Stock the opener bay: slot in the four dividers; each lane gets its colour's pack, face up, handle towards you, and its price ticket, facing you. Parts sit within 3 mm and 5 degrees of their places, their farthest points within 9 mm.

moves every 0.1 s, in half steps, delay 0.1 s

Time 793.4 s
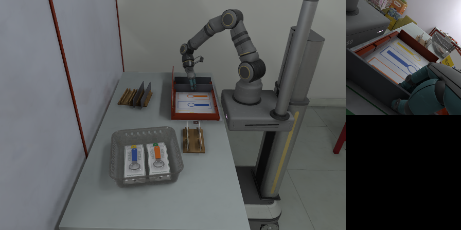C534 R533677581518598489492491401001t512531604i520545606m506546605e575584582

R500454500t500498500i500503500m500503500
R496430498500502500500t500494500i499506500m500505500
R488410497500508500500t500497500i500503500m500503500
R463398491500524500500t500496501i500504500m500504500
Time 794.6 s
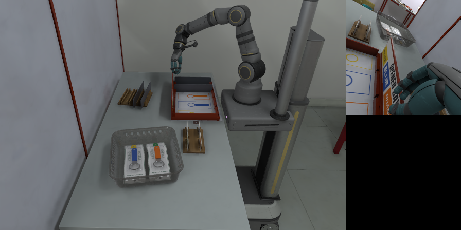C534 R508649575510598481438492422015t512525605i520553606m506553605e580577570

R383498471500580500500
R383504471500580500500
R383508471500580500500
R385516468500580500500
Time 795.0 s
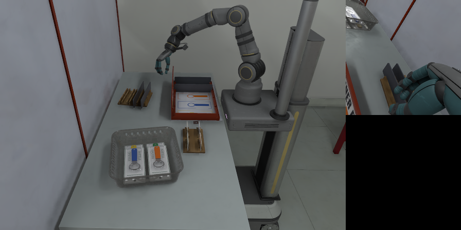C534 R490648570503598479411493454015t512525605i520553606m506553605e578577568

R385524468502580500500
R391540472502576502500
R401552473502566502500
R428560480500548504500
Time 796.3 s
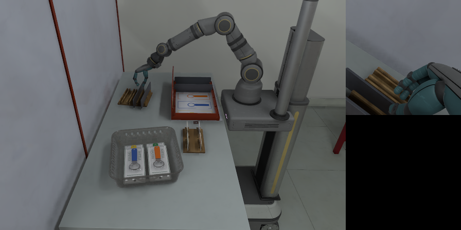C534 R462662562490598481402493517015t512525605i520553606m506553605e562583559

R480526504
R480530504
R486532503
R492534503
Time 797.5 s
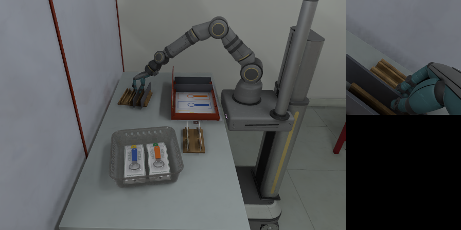C534 R459672563490598481402493517002t513532605i521546607m505547606e556588562

Rt501511496i498495498m500498498
Rt501513495i499494498
Rt501511496m500497498
R500496502
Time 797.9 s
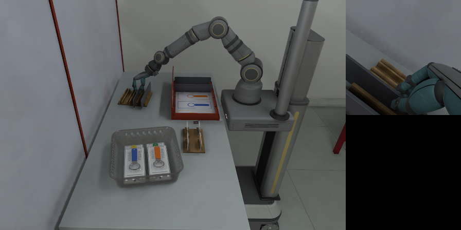C534 R459672563490598481402493517000t513533605i521545606m505546606e556588562

R500478502
R502454502
R514416501502490500500
R532386499502480500500
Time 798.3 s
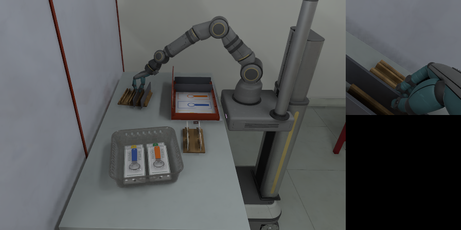C534 R459670563490598481402493517000t513533605i521545606m506546605e557588562

R560376499500462500500
R586384496500448500500
R602406495500436500500
R610426494500430500500
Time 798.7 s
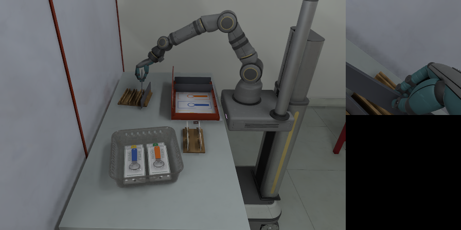C534 R466653563493598480400493502000t512533605i521545606m506547605e567580562

R612446494500428500500
R612456494498428498500
R612466494498428498500
R612472494498428498500t502510497m499495498
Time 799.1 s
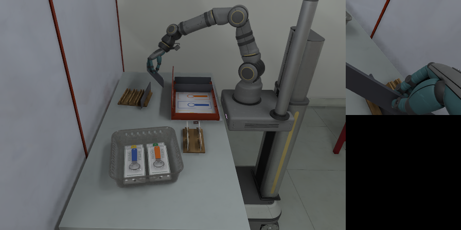C534 R483643562500598480406493466000t512533605i521544606m506547605e579575563

R612478494498426498500
R612480494498426498500
R612482494500426498500
R612482494500428498500
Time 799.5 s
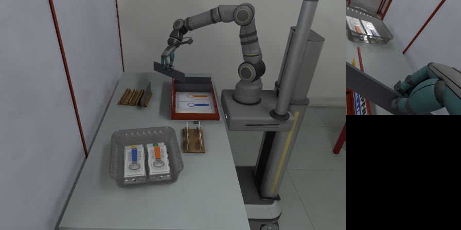C534 R501639561508598481426493433000t513533605i521544606m505547606e584573562

R612480494500428498500
R612484492500428498500
R610498494500428498500
R604518493500432498500
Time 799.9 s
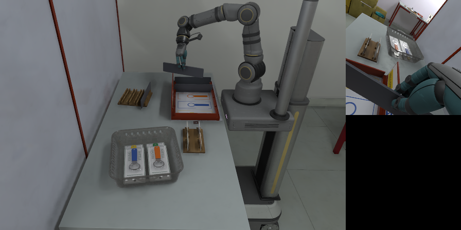C534 R519636560515598486457494410000t513533605i521544606m505547606e588572559

R582560495500442498500
R554598497500456498500
R526626500498470498500
R508632499
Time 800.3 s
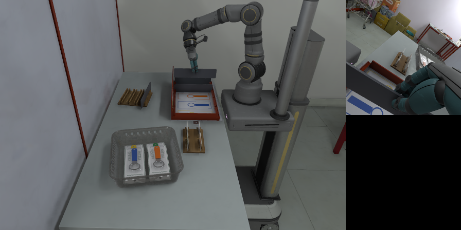C534 R532640559518598492485494401000t513533605i521544606m505547606e590572557

R500618500500492498500
R496594500
R496560500502498500500
hold
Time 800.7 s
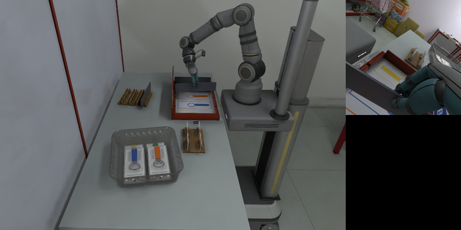C534 R534662559520598493495493400000t513533605i521544606m505547606e582574565

Rt503510497
hold
hold
R496502502500508500500
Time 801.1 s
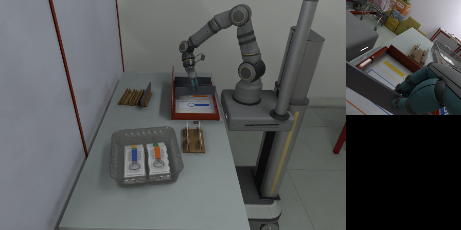C534 R534666559520598493496494400000t513533605i521544606m505547606e580575566

R494504503500516500500
R492508503498520500500
R494510503500518500500
R496514502
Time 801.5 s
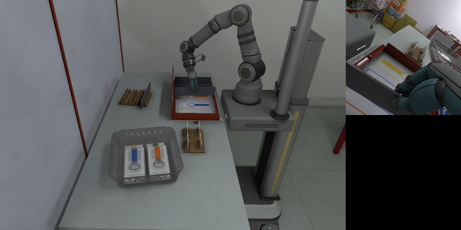C534 R533666559520598492490494401000t513533605i521544606m505546606e581575566

R498520500
R498526500
R498532500
R498536500
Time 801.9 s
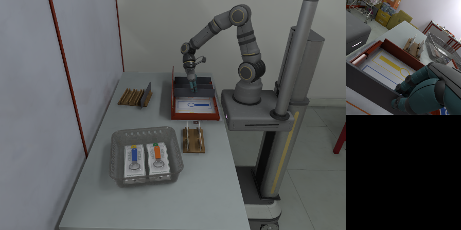C534 R532669559519598491485494401000t513533605i521544606m505546606e580576567

R500536502
R502530502
hold
hold
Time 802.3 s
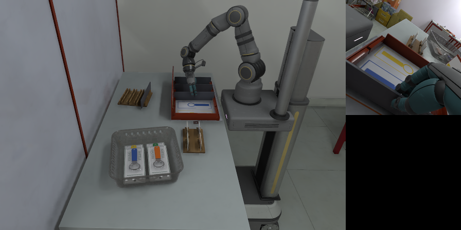C534 R532674559519598491485494401000t513533605i521544606m505546606e578577569

hold
hold
R500502502t502508498i498495499m500496498
R498500502t501503499i499498499m500499499
R498498502t500499500i500501500m500501500
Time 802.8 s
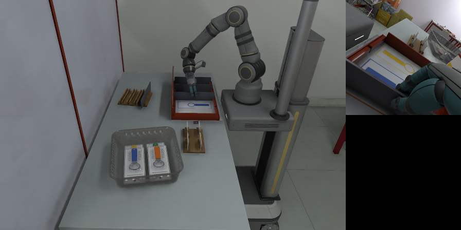C534 R532675559519598491485494401000t513533605i521545606m506547605e577577570

R498492500t500498500i500502500m500501500
R500476500t500498500m500502500
R498454500498502500500t500498500i500502500m500502500
R492424501498506500500t500495500i500507500m500505500
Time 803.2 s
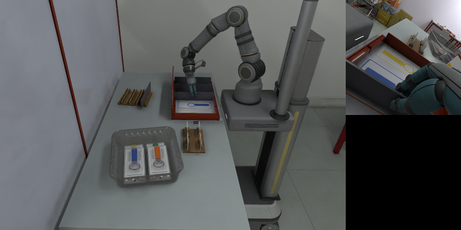C534 R532674559519598491485494401004t513531605i521547606m506548606e578577569

R480402502500516500500t500499500i499502500m500501500
R454394504500534500500t500496499i499505499m500504500
R428402505500554500500m500502500
R408422506498570500500
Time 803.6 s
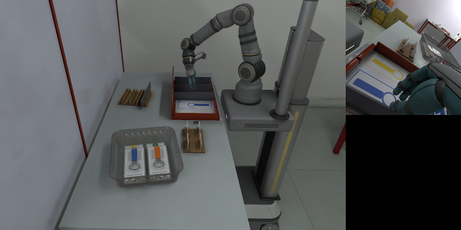C534 R530661559518598490478494403010t513528605i520550606m506552606e583574564

R396444506498578500500
R392464506498582500500
R392476506500582502500
R392486506500584502500
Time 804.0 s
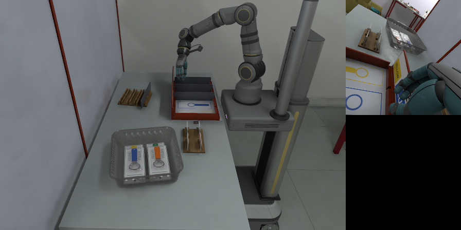C534 R515650560513598483443494418015t513526604i520553605m506553606e585573562

R392494506500584502500
R392500506500584502500
R392506506500582502500
R392512506500582502500
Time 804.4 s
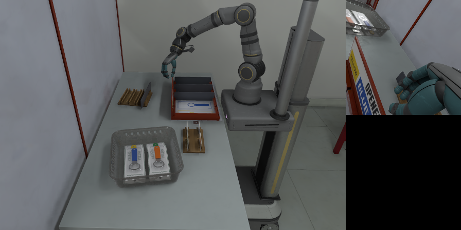C534 R498648560505598479413494451015t513526604i520553605m506553606e584573561

R394522506500582502500
R398540505500580502500
R406554503502572502500
R428562501502554504500
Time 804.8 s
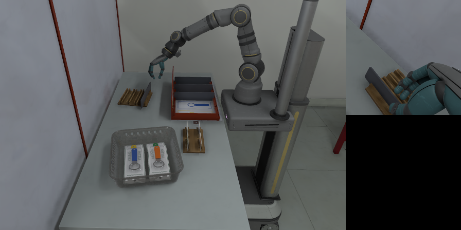C534 R481651561496598479400494492015t513526604i520553605m506553606e579575561

R454560498502534504500
R478544500
R492526501
hold
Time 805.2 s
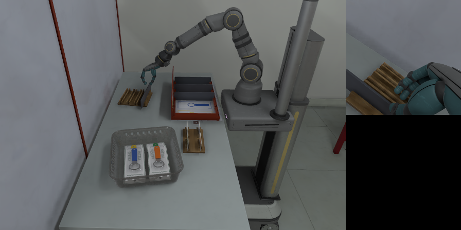C534 R472660561490598481402493516015t513526604i520553605m506553606e571578559

hold
hold
hold
R492510503
R486520503
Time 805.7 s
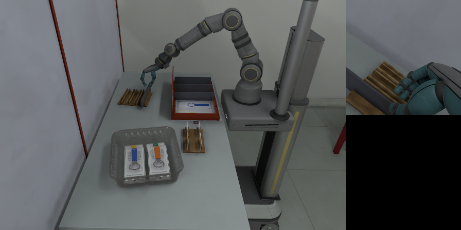C534 R472661561489598482402493517015t513526604i520553605m506553606e570578560

R480528502
R480532502
R486534501
R492534501
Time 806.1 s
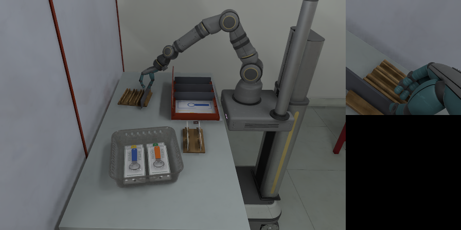C534 R469665561490598482402493517015t513526604i520553605m506554606e567580561

R496534502
R500534500t500502500i500497500m500496500
R500526502t500504500i500495500m500494499
R500516500i500495500
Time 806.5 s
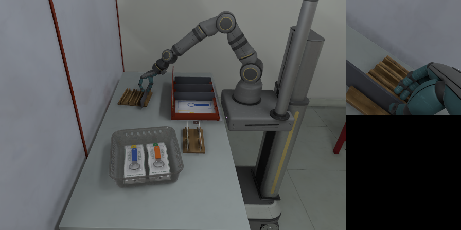C534 R468670562489598482402493517014t513526604i520553605m506553606e564583563

Rt500504500i500495500m500494500
R500502500t500504500i500495500
Ri500495500m500495500
Ri500495500m500498500
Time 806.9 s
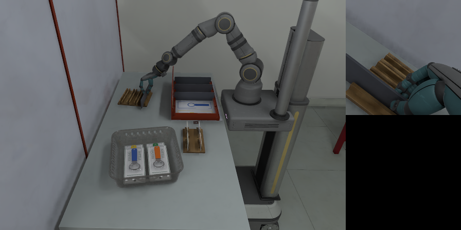C534 R468672561489598482402493517003t513530604i520547606m506546606e563583564

Rt500503499i499498499m499498499
Rt500508497i498497498m499497498
Ri498497498m499496498
Rt501511497i499497498m500495498
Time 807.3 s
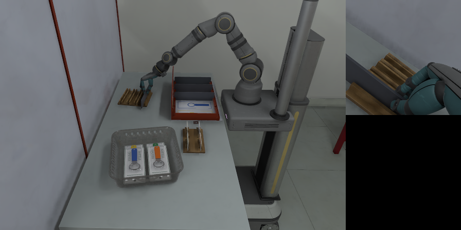C534 R468672561489598482402493517001t513531605i520544606m505545606e563583564

R500502502t501510497
hold
hold
hold
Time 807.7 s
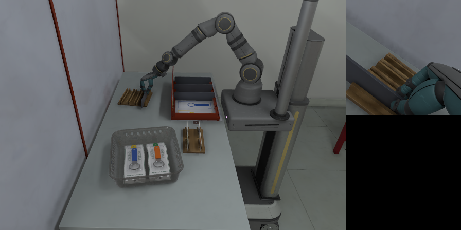C534 R468672561489598482402493517000t513531605i519543606m506543605e563583564

R500480500
R502456500500498498500
R508414497500494500500
R518380494500486500500
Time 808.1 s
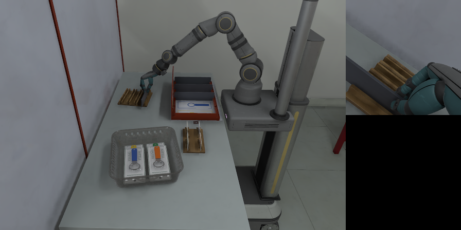C534 R469669561490598482402493517000t513531605i519543606m506543605e564583563

R539364486500472500500
R562366478500456498500
R582388470500442498500
R591412466500434498500
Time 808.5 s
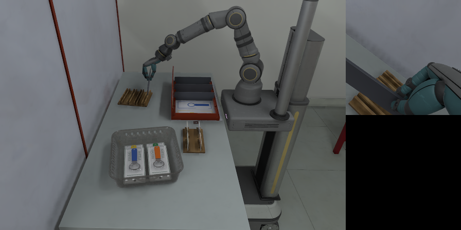C534 R475649559493598480400493502000t512531605i519542606m506543605e574576560

R595438463500430498500
R595458461500428498500
R597472461500428498500
R597482461500426498500
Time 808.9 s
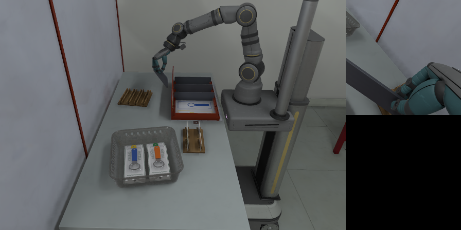C534 R490639553501598480406494466000t512531605i519542606m506544605e585573557

R597488461502428498500
R597494461502428498500
R597496461502428498500
R597498461500428496500
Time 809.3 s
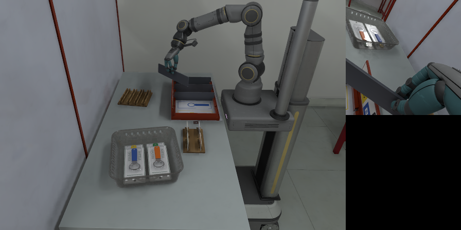C534 R503637548508598483423495437000t512531605i519542606m506544605e590571555

R597500461500428496500
R597500461502428498500i500499499
R599506461502428498500
R595516461502430500500
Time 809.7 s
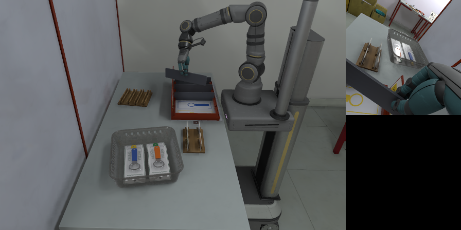C534 R521637541515598489456497410000t512531605i519542606m506544605e594571552

R579554467502438498500
R558592473500448498500
R532620481500462498500
R513628489500476498500
